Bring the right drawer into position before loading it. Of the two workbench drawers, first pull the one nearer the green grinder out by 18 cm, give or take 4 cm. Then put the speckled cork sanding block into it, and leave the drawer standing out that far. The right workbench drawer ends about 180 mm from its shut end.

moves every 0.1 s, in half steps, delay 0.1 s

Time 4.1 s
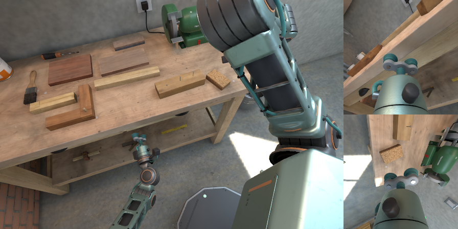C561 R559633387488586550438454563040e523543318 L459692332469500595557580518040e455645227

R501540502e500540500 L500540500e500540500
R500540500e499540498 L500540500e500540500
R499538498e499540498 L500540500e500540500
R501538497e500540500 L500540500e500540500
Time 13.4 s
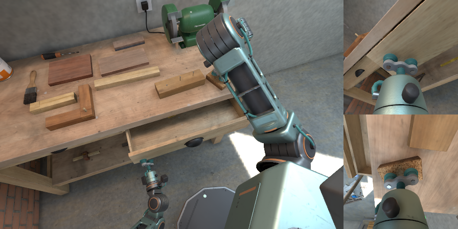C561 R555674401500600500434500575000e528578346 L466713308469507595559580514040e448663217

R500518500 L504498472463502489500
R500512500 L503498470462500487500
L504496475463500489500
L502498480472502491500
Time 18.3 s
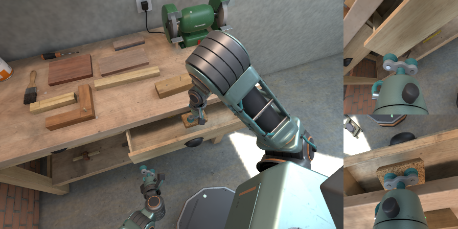C561 R523689351500600499405500468000e520566313 L467712298473549583569570481040e438636210

R500600500
R500588500
R502570499
R502548499
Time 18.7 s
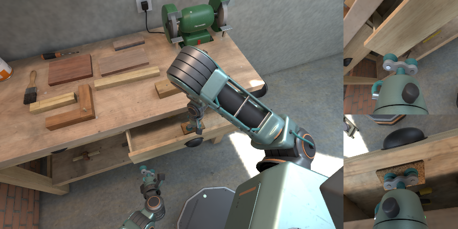C561 R523710351500600499405500468000e510584325 L467712298473549583569570481040e438636210

R500530500
R500520500
R502514499
R500508500
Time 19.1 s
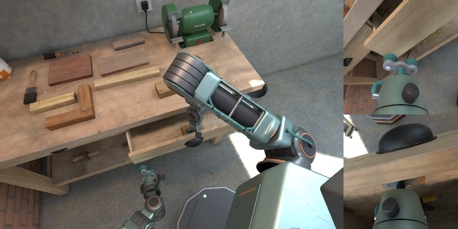C561 R523716351500600500405500468000e507591328 L467712298473549583569570481040e438636210

hold
hold
R500504500501500502530
hold
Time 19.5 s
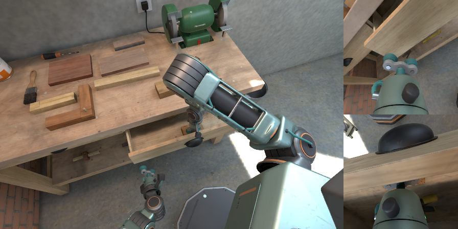C561 R523717351501600500405500468000e507592328 L467712298473549583569570482040e438636210

hold
hold
hold
hold
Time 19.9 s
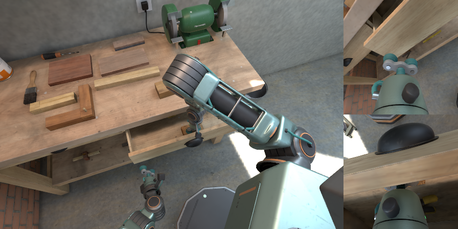C561 R523717351500600500405500468040e507592328 L467712298473549583569570481040e438636210

R500498500
R500486500
R500468500
R500438500e519446473
R503414501e530426460
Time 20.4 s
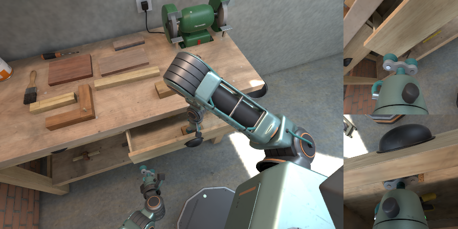C561 R523714351500600500405500468040e508589327 L467712298473549583569570481040e438636210

R502400499e542414453
R500396500501500502500e548414447
R499396503505500504500e553416439
R501398502506500506500e558424434
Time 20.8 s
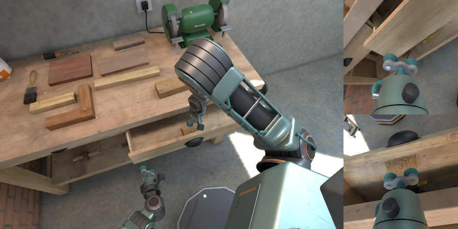C561 R523694351499600501405499468040e516571317 L467712298473549583569570482040e438636210

R502396499511500510500e563430426
R500398500512500512500e564436423
R501418502511500510500
R501444502507500508500
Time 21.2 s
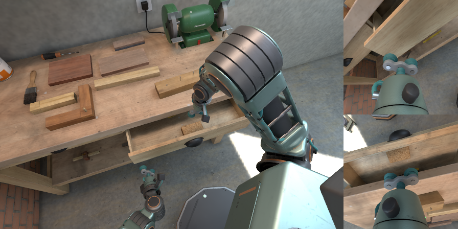C561 R524674351493600507405495468040e529556302 L467712298473549583569570481040e438636210

R498472501505500504500
R498490501
hold
hold
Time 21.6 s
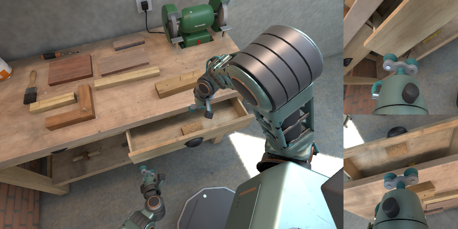C561 R524664351488599512406492467040e535552295 L467712298473549583569570481040e439636210

hold
hold
hold
hold
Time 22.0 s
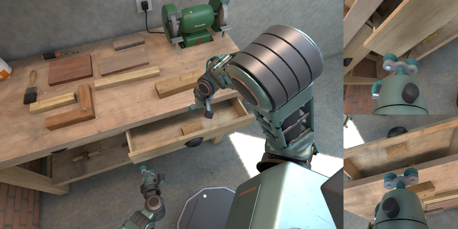C561 R524664351488599512406492467040e535552295 L467712298473549583569570481040e439636210

hold
hold
hold
hold
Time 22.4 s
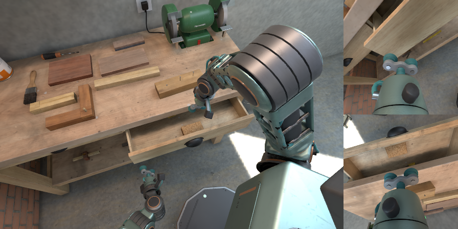C561 R524664351488599512406492467040e535552295 L467712298473549583569570481040e439636210

done
